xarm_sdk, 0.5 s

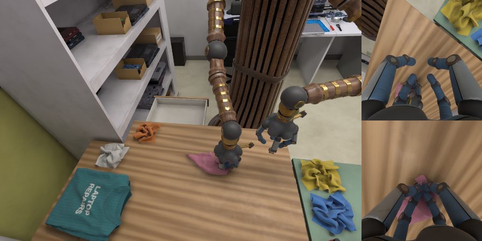R 592 286 804, 1 0 -100, 98 17 1, 6, tips 0 -11 179, 14 1 179, 0 15 178, -10 -1 176. L 427 410 949, 0 -1 -100, -43 90 0, 50, tips 0 35 179, 35 0 179, 0 -34 179, -35 0 179. Base. Camera 1010 542 1699, -38 -55 -74, -74 66 -11
right.set_servo_cartesian([592.1, 285.8, 804.2, 179.6, 0.2, 100.0])
right.set_gripper_position(26)
right.move_thumb(0.0, -11.1, 179.5)
right.move_index(14.3, 0.6, 179.1)
right.move_middle(0.1, 14.5, 178.5)
right.move_ring(-10.0, -0.8, 176.1)
left.set_servo_cartesian([426.7, 410.3, 948.8, -179.7, -0.2, -154.8])
left.set_gripper_position(216)
left.move_thumb(0.0, 35.0, 178.8)
left.move_index(35.0, -0.1, 178.8)
left.move_middle(0.2, -34.4, 178.5)
left.move_ring(-35.0, 0.0, 178.9)
base.move(0.0, 0.0, 0.0)

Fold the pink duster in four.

right.set_servo_cartesian([590.5, 284.6, 802.0, 179.8, 0.2, 100.0])
right.set_gripper_position(224)
right.move_thumb(0.0, -32.4, 178.9)
right.move_index(34.5, -0.3, 178.7)
right.move_middle(0.0, 39.0, 178.8)
right.move_ring(-33.2, 0.1, 178.8)
left.set_servo_cartesian([426.8, 410.4, 948.8, -179.7, -0.1, -154.8])
left.set_gripper_position(217)
left.move_thumb(0.0, 35.5, 178.6)
left.move_index(34.9, -0.1, 178.9)
left.move_middle(0.3, -34.3, 178.6)
left.move_ring(-34.9, 0.1, 179.0)
base.move(0.1, 0.1, 0.0)
